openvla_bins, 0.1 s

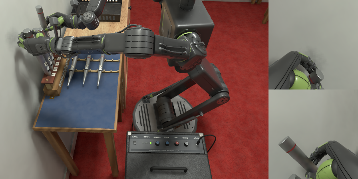R -418 -295 1011, -86 51 -8, -46 -70 54, 20, tips 15 27 124, 23 61 125, 6 62 125, -10 43 56, -22 42 51. L -437 -226 886, -57 -53 63, 81 -47 34, 26, tips 15 -25 124, 24 -66 125, 6 -67 125, -10 -43 56, -22 -42 51. Base. Camera 1717, 1 -62 -79

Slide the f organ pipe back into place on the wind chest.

128 128 128 128 128 128 13 128 128 128 128 128 128 128 128 128 128 128 128 128 128 128 126 128 128 128 129 127 30 128 128 128 128 128 128 128 128 128 128 128 129 128 128 128 128 128 128
